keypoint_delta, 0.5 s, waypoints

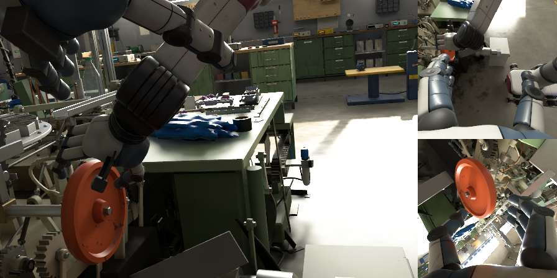R -215 197 667, -58 57 58, -79 -57 -23, 75, tips 0 -47 145, 23 46 147, 0 46 147, -23 46 147. L -65 13 363, 23 54 81, 96 4 -29, 126, tips 0 76 145, 23 -74 147, 0 -74 147, -23 -74 147. Camera 1132, -3 24 97, 99 12 0

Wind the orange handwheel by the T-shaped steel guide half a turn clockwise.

R475520525496497499504503501t500503500i500496500m500496500r500496500 L500500500
